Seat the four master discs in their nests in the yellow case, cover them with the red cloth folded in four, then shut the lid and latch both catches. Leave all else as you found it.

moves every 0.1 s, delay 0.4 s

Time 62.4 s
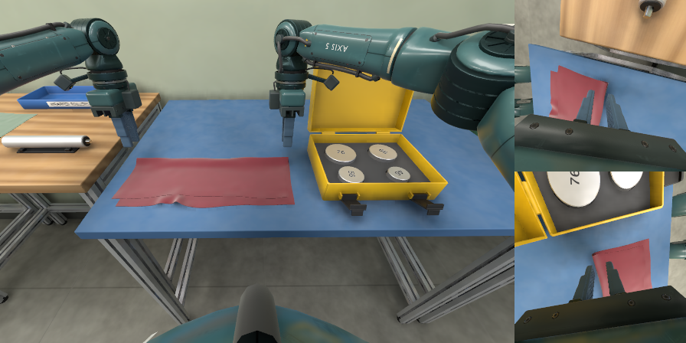C541 R516573361501599484500484401022e563519311 L422573359500599485499515599022e398525297 E500542

R499500498501498500524 L502500500500501500524
R496500494502495499500 L505500501500505500500
R492500489502492498500 L508501503501508499500
R489501486503489498500 L510501504501511499500
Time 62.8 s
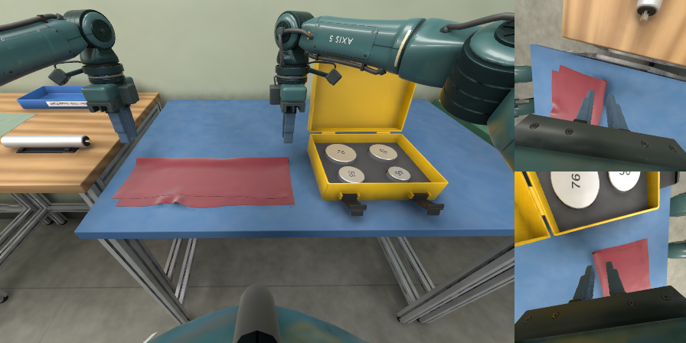C541 R516571361500599485500485401022e564518311 L422571359500599486499514599022e398524296 E500542

R488501484504487498500 L512501504501513499500
R489500484504486498500 L513501504502513499500e505497502
R488500484503486497500 L512501504502513499500
R487501483503487497500 L512501504502513499500
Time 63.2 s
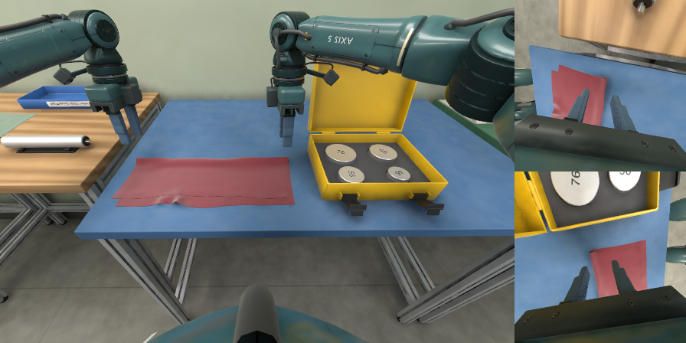C541 R515571358503599488507487401046e565516310 L424571360500599487506513599044e399524297 E500542

R487501483503487498500 L513501504502513499500
R488501483504486498500 L513501504502514499500
R487501483504486498500e496491497 L513501504502514499500
R487500483504486497500 L513501504501513499500
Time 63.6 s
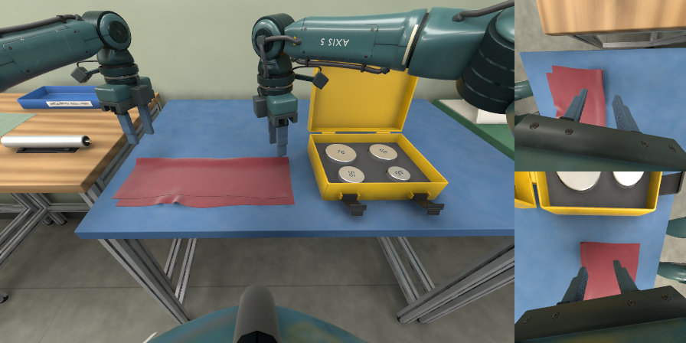C541 R509571351509599495527492404046e565513309 L429571361499599489526511596046e401524298 E500542

R487500483504486497500 L513501504501513499500
R487501483503486498500 L513501504502514499500
R487501484503487498500 L513501504502514499500
R487500483504487498500 L512501503502513499500
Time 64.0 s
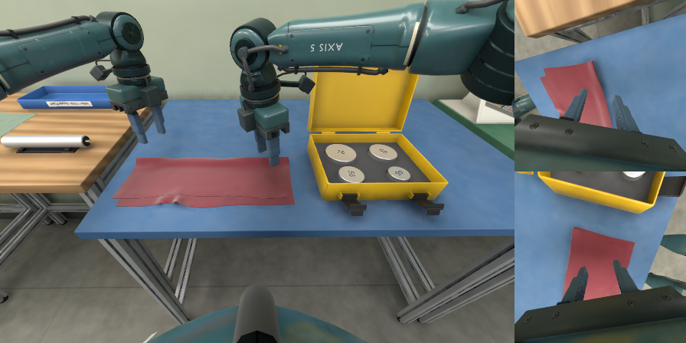C541 R504572343513599503546497411046e564510308 L435572363498600492545508589046e404524300 E500542

R486500484504486497500 L512502503502513499500
R486501484503486497500 L512501503502514499500
R486501486503487498500 L512501503501514499500
R486501488504487498500 L511501502501513499500e505498502
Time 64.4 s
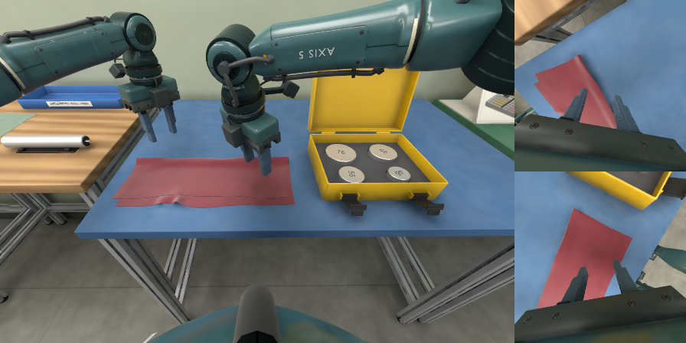C541 R499572336515598511564499423046e562508307 L440572365498600495563505578046e407525302 E500542

R486501489504486498500 L512502501502513499500e503498501
R484501491503486498500 L515502500502513499500e505500503
R484502494502486498500 L516502500500513500500e508501503
R483503496501486499500 L517503499500514500500e509501504
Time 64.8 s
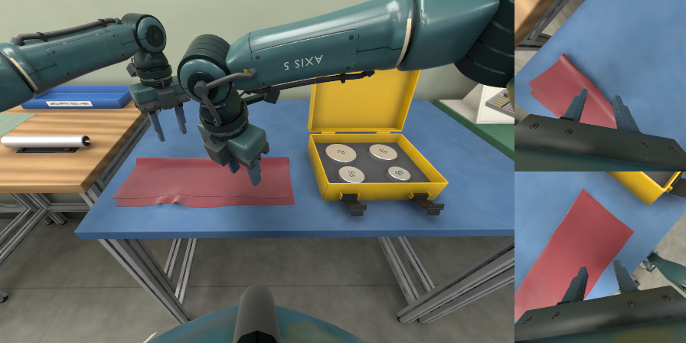C541 R493573329516597520578500438046e557505306 L446573366499600498578502563046e409525303 E500542

R482503498501486500500 L517503498500514500500
R481503500501485500500 L517503497500514500500
R482503501501486500500 L516503496500513500500
R481503503501486500500 L516504495500513500500
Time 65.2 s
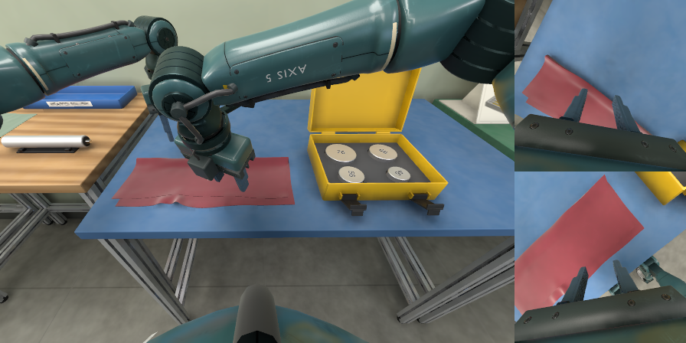C541 R486573325514595528590500456046e552505306 L452574367500600499589500546046e411525304 E500542

R481503504501486500500 L516504495500513500500
R482504504501486500500 L515503496500513500500
R484503503501488500500 L513502496500511499500
R488502502501491500500 L510502497500508499500
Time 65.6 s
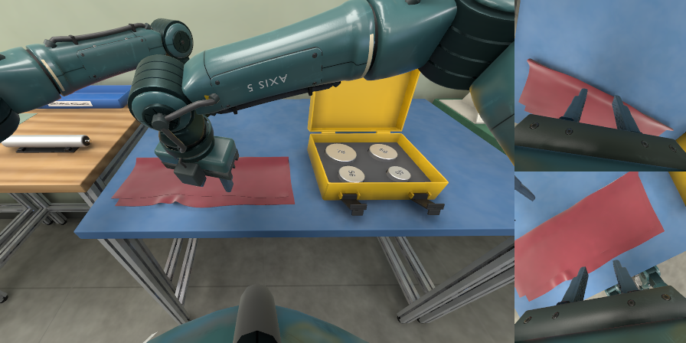C541 R478575324508595532597500477046e548506306 L459575365500600499597500526046e415526306 E500542

R492501502501494500500 L506501498500505500500
R497501501
L500500500500501500500
L500500500
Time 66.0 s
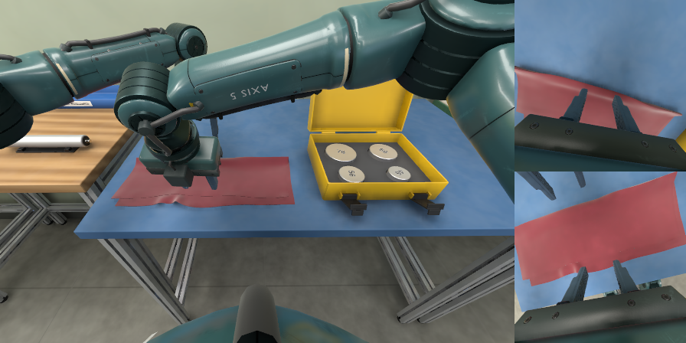C541 R470576326501594534600500497046e544509306 L466576364500600500600500507046e417527307 E500542

hold
hold
hold
hold
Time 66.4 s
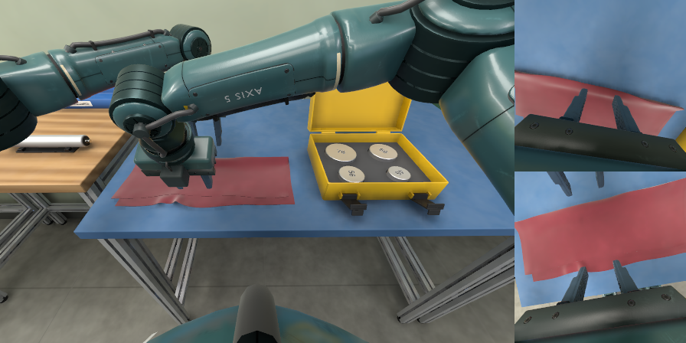C541 R468576326499594535600500503046e543510306 L467576363500600500600500502046e418527307 E500542

R500509501 L500510498
R500518502499500500500 L500520496e495505499
R500519502 L500521497
R500515502 L500517498
R500513500 L500515498
R500511500 L499512499
R500507500 L500507500
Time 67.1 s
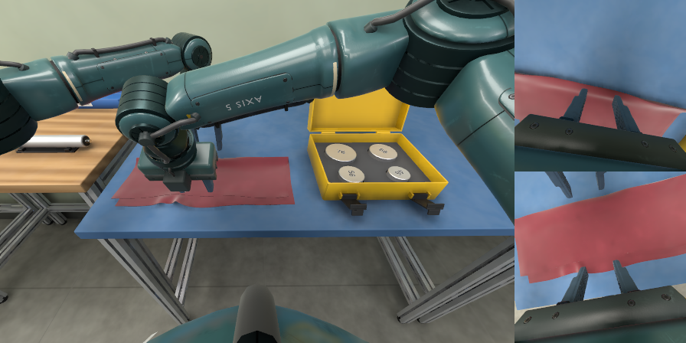C541 R468581327499594534600500502046e542512307 L468581362500600500600500502046e417528307 E500542

hold
hold
L500500500
hold
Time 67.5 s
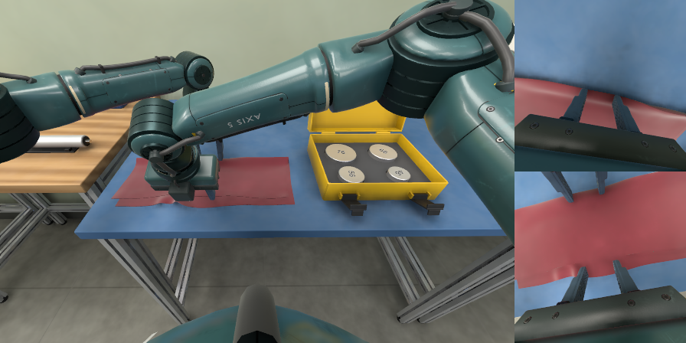C541 R468587327499594534600500502046e542515308 L467588362500600500600500502046e416531307 E500542

R500501500 L500501500
R500502501 L500503500
R500503501 L500504500
R500503501 L500503500
R500503501 L500503500
R500502501 L500504500
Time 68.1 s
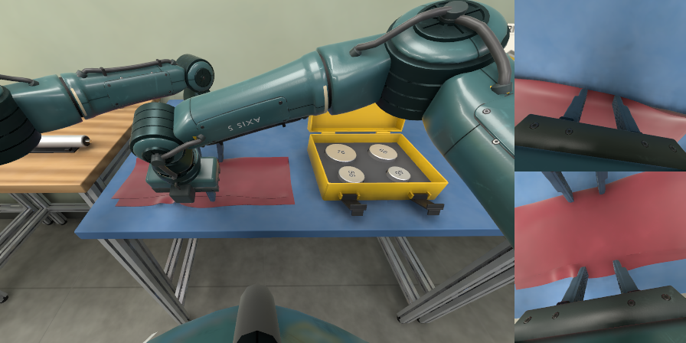C541 R468587327499594534600500502046e541515308 L467588362500600500600500502046e416532307 E500542

hold
R500501501
hold
hold
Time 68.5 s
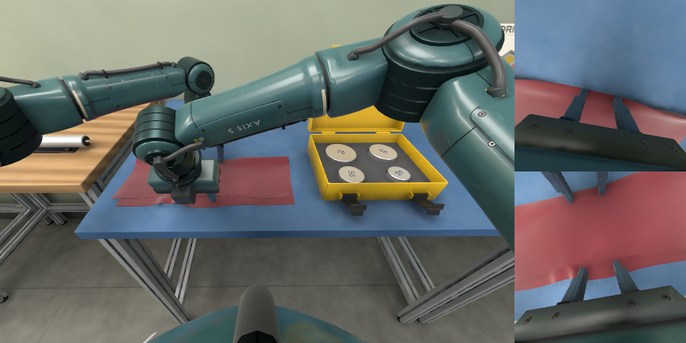C541 R468589328499594534600500502046e541516309 L468589362500600500600500502046e416532308 E500542

hold
R500501500
R500503501
R500504501
R500504502
hold
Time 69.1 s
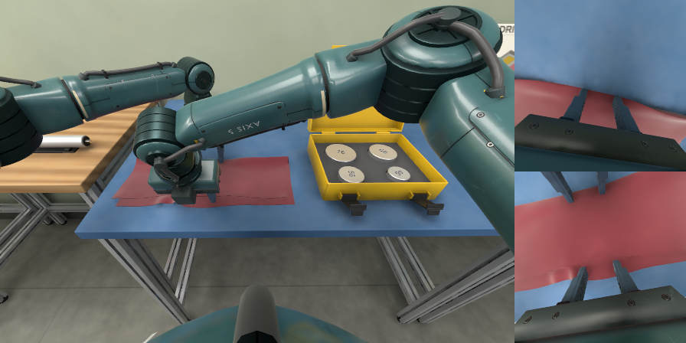C541 R468589328499594534600500502046e541516309 L468589362500600500600500502046e416532308 E500542

hold
R500504502500500500490 L500504500500500500490
R500504502500500500490 L500504500500500500490
R500504501500500500490 L499504500500500500490
R500503500500500500490 L499504500500500500490
R500504500500500500490 L500504500499500500490
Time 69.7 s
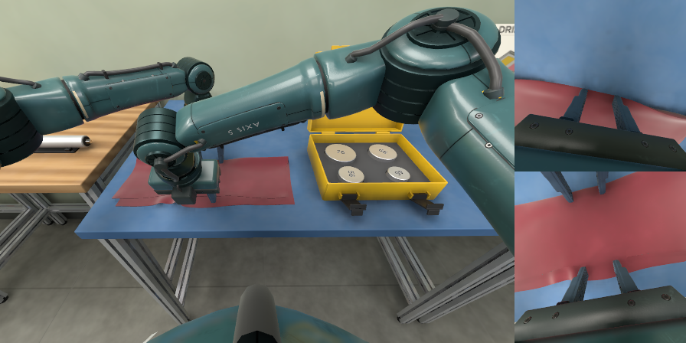C541 R468589328499594534600500502046e541516309 L467589362500600500600500502046e416532308 E500542

R500504501499500500490 L500504500499500500490
R500504500499500500490 L500504500500500500490
R500504500500500500491 L499504500500500500491
R500504500500500500493 L498504500500500501493
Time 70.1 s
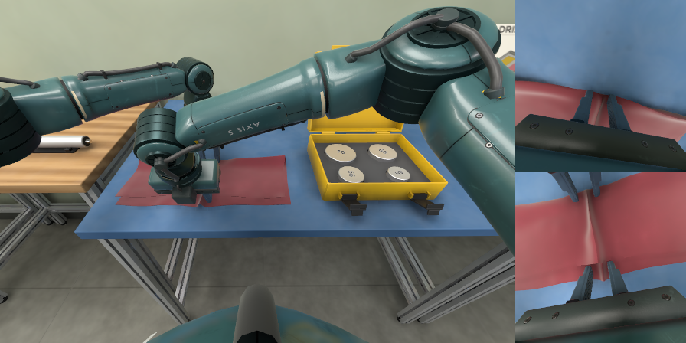C541 R468589328499594534600500502024e541516309 L467589362500600500600500502024e416532308 E500542

L499504500500500501495
hold
hold
R499503500
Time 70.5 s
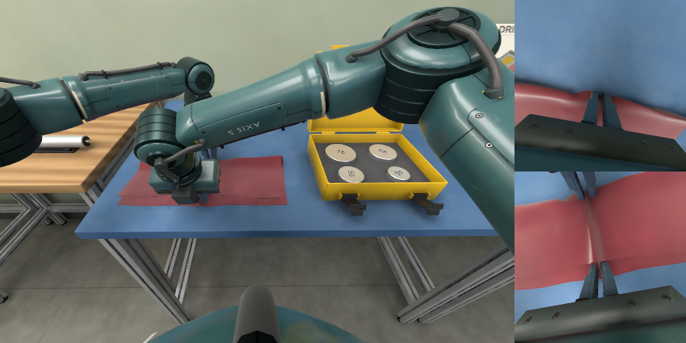C541 R468589328499594535600500502006e541516309 L468589362500600500600500502006e416532308 E500542

L499505500
R499504500
L499504500
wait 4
L499505500
hold
hold
L499504500
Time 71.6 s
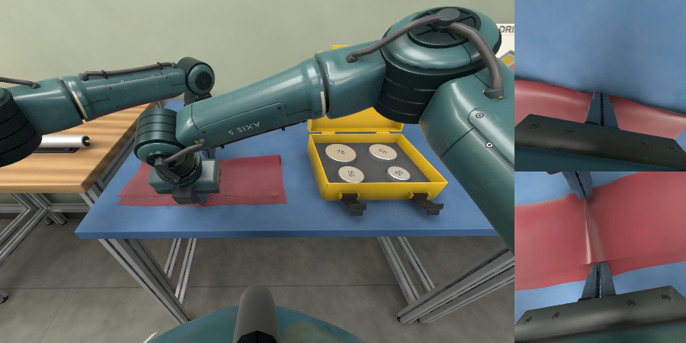C541 R468589329499594534600500502005e541516309 L467589362500600501600500502002e416532308 E500542

hold
hold
L499505500
hold
hold
L499504500
hold
hold
L499505500
hold
hold
L499504500
hold
hold
L499505500
hold
hold
L499504500
hold
hold
L499505500
hold
hold
L499504500
hold
hold
L499505500
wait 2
R499490501 L499491500499499500500
R499476501 L499478500
R500466501500501501495 L501467501
R501463501 L501464501
R500460504502500500500 L500461504502500500500
R500456506505500499500 L499458506504500500500e503477496
R500453506507500500500 L500455506506500500500
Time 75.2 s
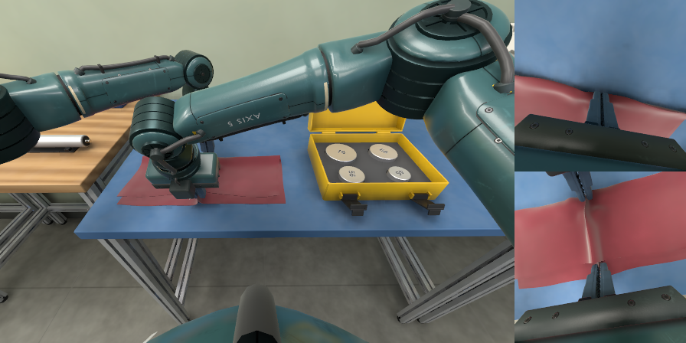C541 R468584328499594534600500502004e542514308 L467585362500600500600500503002e416531307 E500542

R501450508508500500500 L500453507507501500500
R501451508507501500500 L500454508507501500500
R500454508507501500500 L500456508506500500500
R500462506506500500500 L500464507505500500500
